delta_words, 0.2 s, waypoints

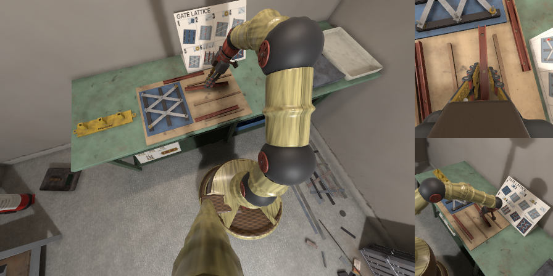R 3 651 598, -45 89 -7, -17 -1 98, 22. Base. Camera 711, 0 93 36, 100 0 0

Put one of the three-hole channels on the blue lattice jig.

R left 4 up 28 near 3 tipnear 1 cw 7 tipright 2 close 6
